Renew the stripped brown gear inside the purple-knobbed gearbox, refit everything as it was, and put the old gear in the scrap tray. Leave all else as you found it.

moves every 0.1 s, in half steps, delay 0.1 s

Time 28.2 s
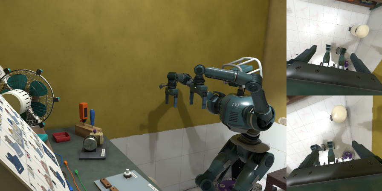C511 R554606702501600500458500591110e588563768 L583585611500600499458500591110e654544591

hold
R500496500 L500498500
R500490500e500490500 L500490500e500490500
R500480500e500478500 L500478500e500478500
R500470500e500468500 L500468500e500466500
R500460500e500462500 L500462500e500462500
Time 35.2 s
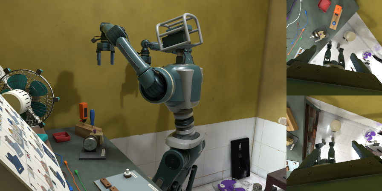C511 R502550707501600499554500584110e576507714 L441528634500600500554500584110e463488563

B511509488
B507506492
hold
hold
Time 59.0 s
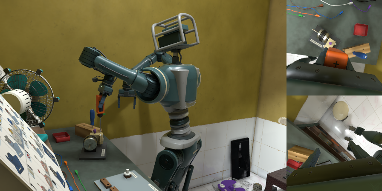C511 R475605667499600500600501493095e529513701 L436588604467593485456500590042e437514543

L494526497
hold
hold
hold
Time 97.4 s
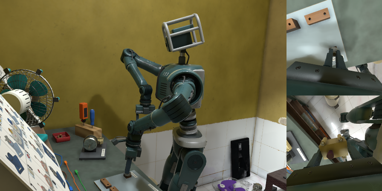C511 R506616603500600500599500512073e475516654 L485642515483599499496500600011e532552461

L499464501
L496448507
L490444526
L479448546
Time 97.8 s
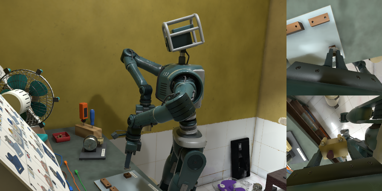C511 R506616602500600500599500512073e475516654 L483631519483598500495500600011e533550460

L465458569
L460468583
L456474591e384494553
L455476595e385490565
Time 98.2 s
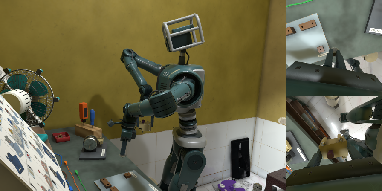C511 R506616603500600500599500512073e475516654 L476625534483599499495500600011e513549468

L455476595
L455476595
L454476593
L454476593
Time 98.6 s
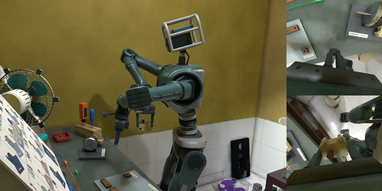C511 R506616603500600500599500512073e476516654 L465619557483599499495500600011e492548484

L452476592
L451476591
L448476591
L446478589e458488586
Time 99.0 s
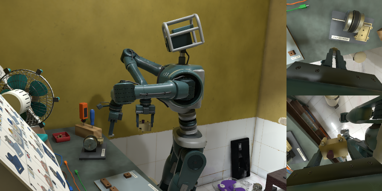C511 R506616603500600500599500512073e476516654 L456615574483599499495500600011e480546502

L445484585
L443494581
L444512571
L447526560
